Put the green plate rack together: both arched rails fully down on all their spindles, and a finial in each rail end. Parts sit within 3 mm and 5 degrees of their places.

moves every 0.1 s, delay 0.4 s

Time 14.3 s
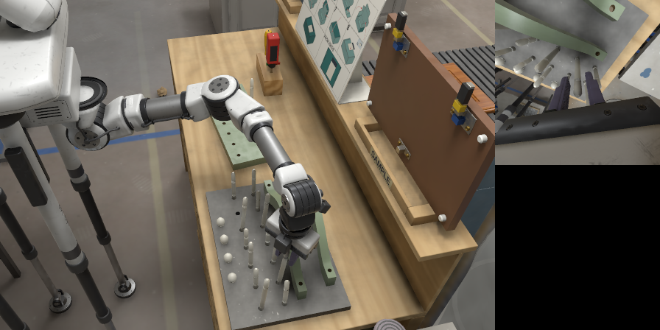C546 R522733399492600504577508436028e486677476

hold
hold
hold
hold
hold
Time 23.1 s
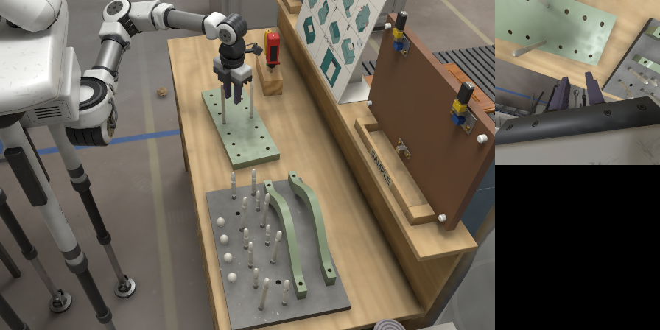C546 R490715519499600501572502431028e412668560

R516503446500504501500
R517503445500504501500
R517504445500504501500e549507474
R517504445501504501500e549510471
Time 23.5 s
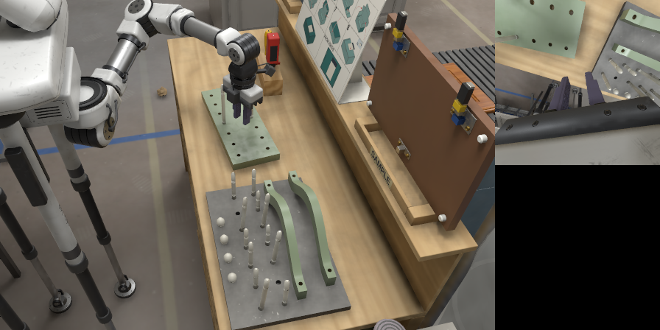C546 R497716497497600502568504427028e431665553

R516505446500504501500
R516505446500504501500
R516506446500504500500
R516507447501503500500
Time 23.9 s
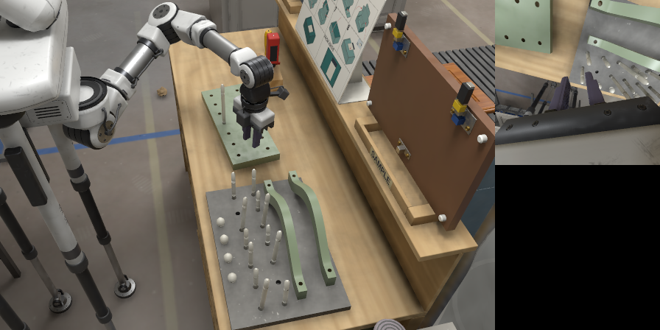C546 R504717475495600503564505423028e450666542

R514510451500502500500
R510513465500502500500
R505514480
R502510492
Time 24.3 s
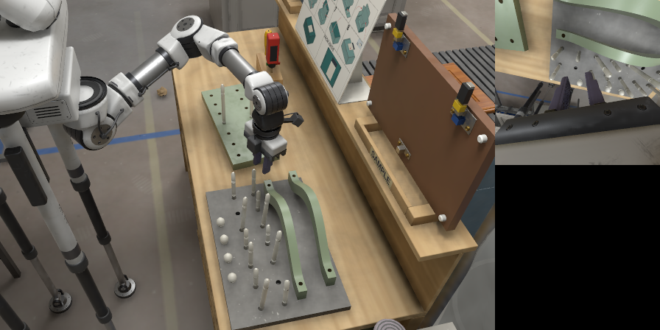C546 R509719456494600504560506420028e463666531

hold
hold
hold
R500507501
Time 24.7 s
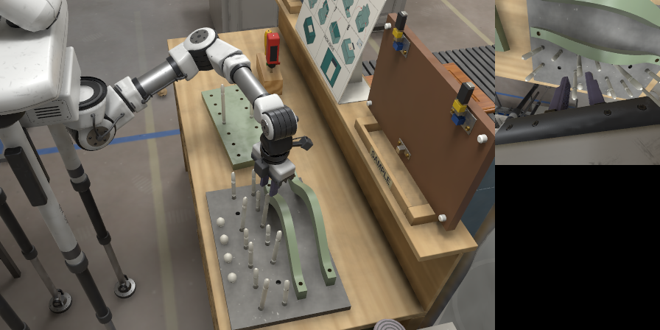C546 R513724443494600504558507419028e472669519

R499516501
R499525501
R498528501
R498525501
R499519501
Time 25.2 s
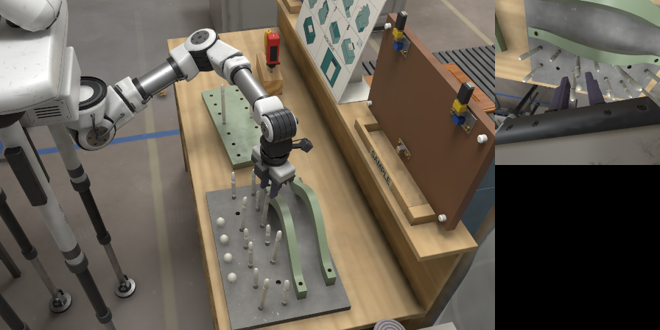C546 R513726443494600504558507419028e473670519

R500511501
hold
R500500500
R500499500500499500472
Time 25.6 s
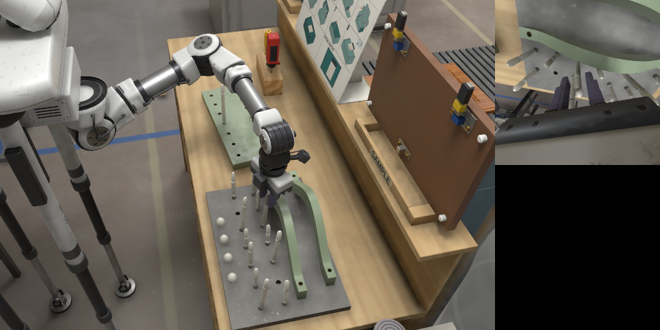C546 R513735443494600504558507419028e473674520

hold
R500500500
hold
hold
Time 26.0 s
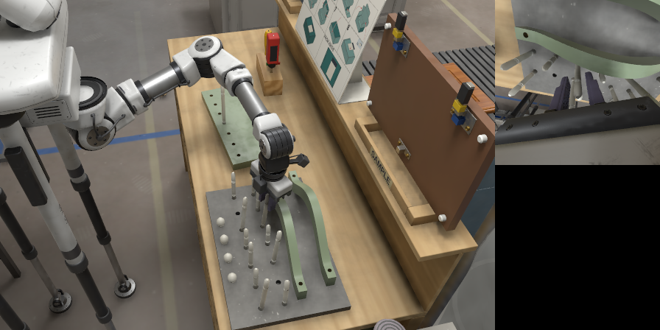C546 R512738444494600504558507419028e474675520

hold
hold
hold
R501488499
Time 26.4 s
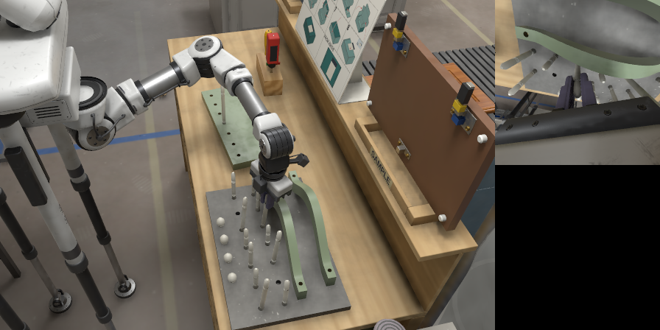C546 R512738444494600504559507420011e474675520

R502474499
R503457498
R503449498
R503444501500499500500
R503446508500498500500
R501451522499498500500
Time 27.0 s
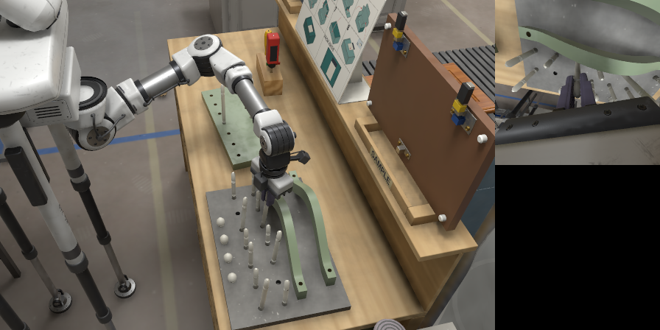C546 R513733443494600504559507420011e473673519

R498459536499498500500
R496467547500497499500
R495474552500497499500e471489530
R495479554500497500500
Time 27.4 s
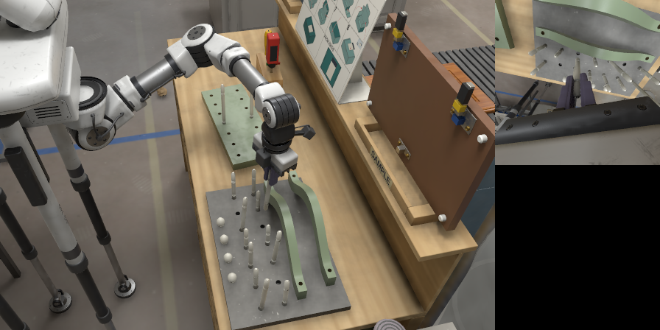C546 R514709445494600503560506420011e469662519

R494483556500498500500
R494486556500498500500
R494488557500497499500
R494489557500497499500
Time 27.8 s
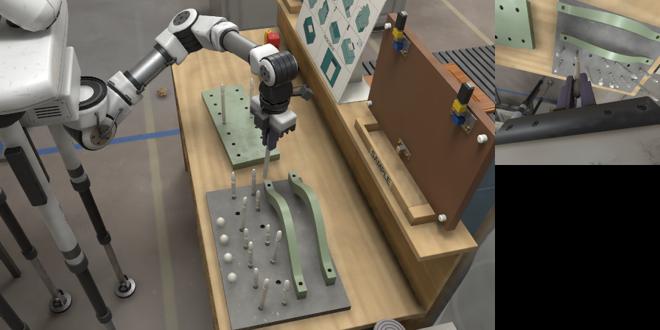C546 R512696464496600502563505422011e458658531

R493490557500497499500
R493491557
R493492557500498500500
R494493557500497500500
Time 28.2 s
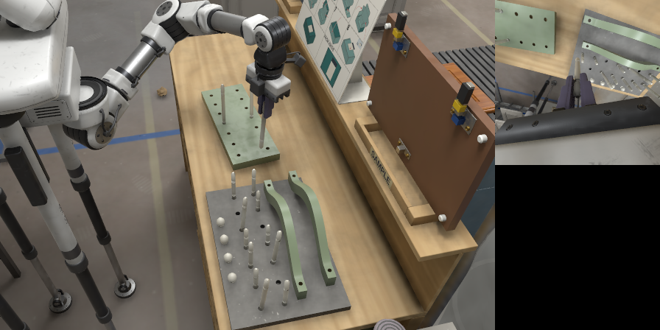C546 R510691483496600502565504424011e449659540

R493493557500497499500
R493493558500497499500
R493494558e476500509
R493494558500497500500e475489504
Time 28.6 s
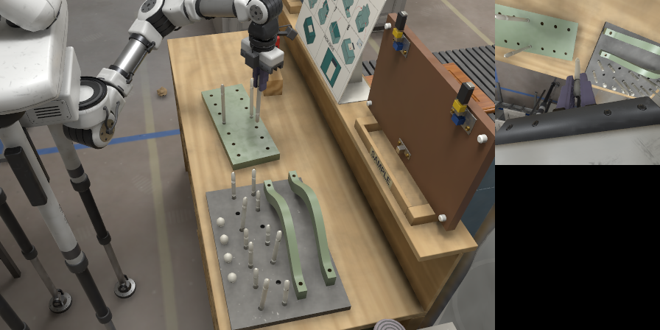C546 R507687509497600501568503427011e434662550

R493494557500497499500e477490503
R493494557500497499500e483496503
R493498557500498499500
R493505556501498499500
